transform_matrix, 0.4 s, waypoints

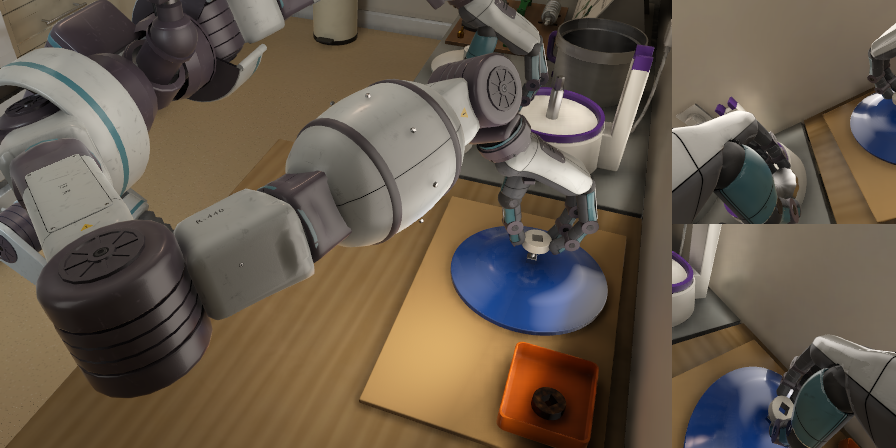R 781 -55 91, 1 -1 -100, 95 32 1, 30, tips 21 32 153, 30 83 154, 5 81 154. L 670 188 155, 0 0 -100, -98 -18 0, 39, tips 22 -27 153, 29 -86 155, 6 -87 154. Base. Camera 786 -791 676, -29 71 -64, 93 38 -1
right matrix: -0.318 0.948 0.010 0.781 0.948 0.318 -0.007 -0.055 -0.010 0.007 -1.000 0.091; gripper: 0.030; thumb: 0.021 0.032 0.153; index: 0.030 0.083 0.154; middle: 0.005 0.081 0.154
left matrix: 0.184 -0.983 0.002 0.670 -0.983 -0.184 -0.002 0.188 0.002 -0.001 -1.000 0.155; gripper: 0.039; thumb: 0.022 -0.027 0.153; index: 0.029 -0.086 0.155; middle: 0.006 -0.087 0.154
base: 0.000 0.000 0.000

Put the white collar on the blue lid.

right matrix: -0.324 0.946 0.006 0.781 0.946 0.324 0.001 -0.054 -0.001 0.006 -1.000 0.067; gripper: 0.015; thumb: 0.022 0.047 0.150; index: 0.030 0.074 0.152; middle: 0.006 0.077 0.152
left matrix: 0.184 -0.983 0.001 0.670 -0.983 -0.184 -0.002 0.188 0.002 -0.001 -1.000 0.155; gripper: 0.024; thumb: 0.023 -0.054 0.146; index: 0.028 -0.070 0.151; middle: 0.007 -0.077 0.151
